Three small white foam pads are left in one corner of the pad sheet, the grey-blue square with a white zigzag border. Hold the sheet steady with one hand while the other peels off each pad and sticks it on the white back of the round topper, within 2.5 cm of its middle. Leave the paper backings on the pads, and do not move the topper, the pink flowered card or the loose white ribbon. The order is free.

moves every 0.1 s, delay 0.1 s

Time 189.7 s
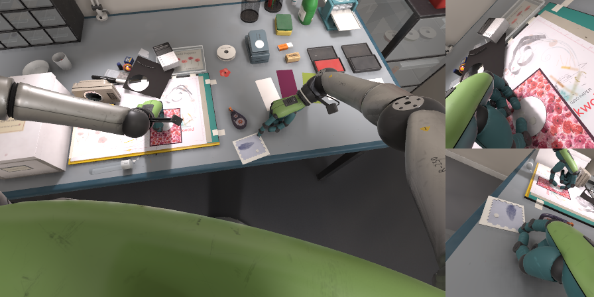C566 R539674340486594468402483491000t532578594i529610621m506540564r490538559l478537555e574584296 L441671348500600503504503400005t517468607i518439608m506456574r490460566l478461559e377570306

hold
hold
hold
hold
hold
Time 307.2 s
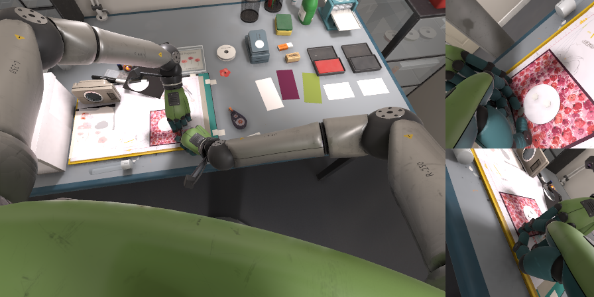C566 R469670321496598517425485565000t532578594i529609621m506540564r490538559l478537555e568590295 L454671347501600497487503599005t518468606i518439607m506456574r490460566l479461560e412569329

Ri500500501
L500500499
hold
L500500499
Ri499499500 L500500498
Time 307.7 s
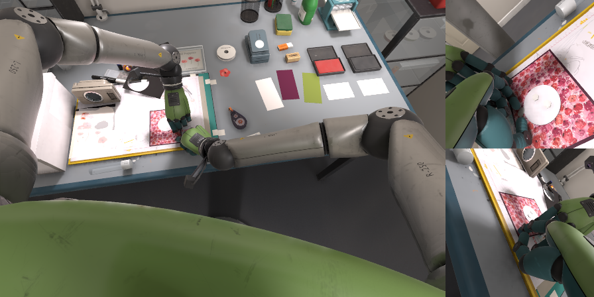C566 R469670321496598518425485565000t532578594i529610622m506540564r490538559l478537555e568590295 L454671347501600497487503599005t518468606i518439607m506456574r490460566l479461560e412569329

L500498499
L499497500500500501500
Ri500501499 L498498501500500502500
L497499501500500503500
L496500502501500503500
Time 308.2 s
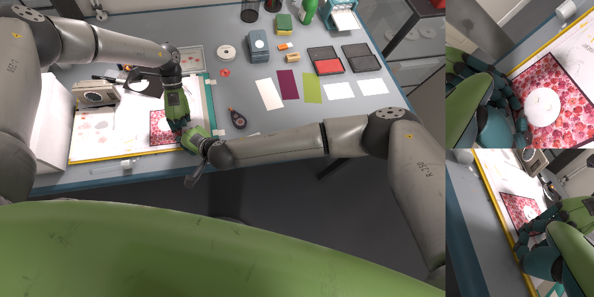C566 R469670321496598518425485565000t532578594i528610621m506540564r490538559l478537555e568590295 L454671347499600497487502599005t518468606i518439607m506456574r490460566l479461560e412568329

L496500502501500503500
L496500501501500503500
L496500501501500503500
Ri501499500 L496500502501500503500
L497500502501500503500
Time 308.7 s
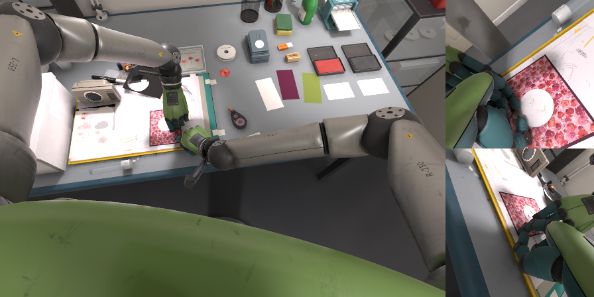C566 R469670321496598517425485565000t532578594i528610621m506540564r490538559l478537555e568590295 L451671347493600499487500599005t518468606i518439607m506456574r490460566l479461560e412567329

L498501501500500502500
Ri500499501
Ri500498501
Ri500499501
hold
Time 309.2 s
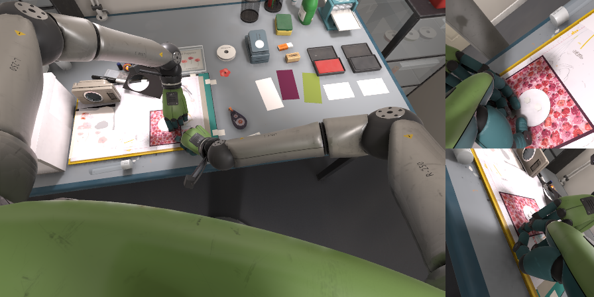C566 R469670321496598518425485565000t532578594i529609621m506540564r490538559l478537555e568590295 L450671348491600500487499599005t518468606i518439607m506456574r490460566l479461560e413567329

hold
hold
Ri499500500
hold
hold
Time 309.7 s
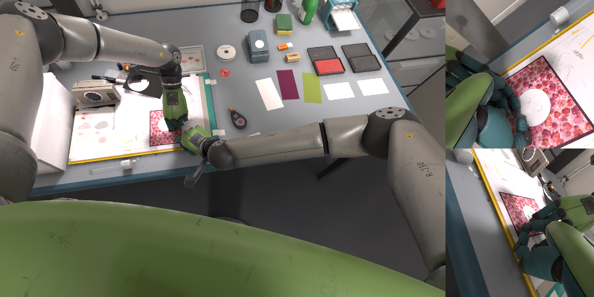C566 R469670321496598518425485565000t532578594i529610622m506540564r490538559l478537555e568590295 L450671348491600500487499599005t518468606i518439607m506456574r490460566l479461560e413567329

hold
hold
hold
hold
hold
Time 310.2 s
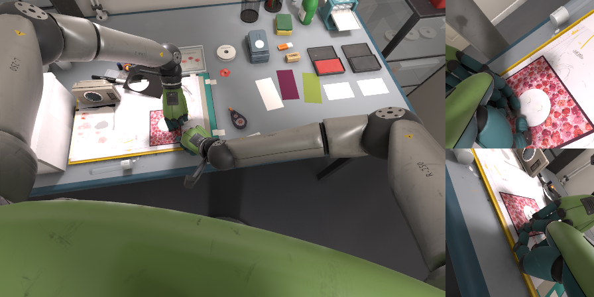C566 R469670321496598517425485565000t532578594i528610622m506540564r490538559l478537555e568590295 L450671348491600500487499599005t518468606i518439607m506456574r490460566l479461560e413567329

Ri500499500
hold
Ri501500500
hold
hold
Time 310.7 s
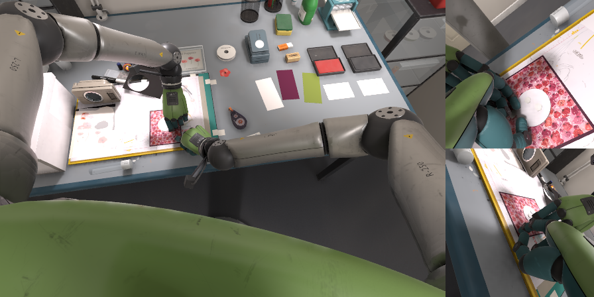C566 R469670321496598518425485565000t532578594i529610621m506540564r490538559l478537555e568590295 L450671348491600500487499599005t518468606i518439607m506456574r490460566l479461560e413567329

hold
hold
hold
Ri500499500
hold
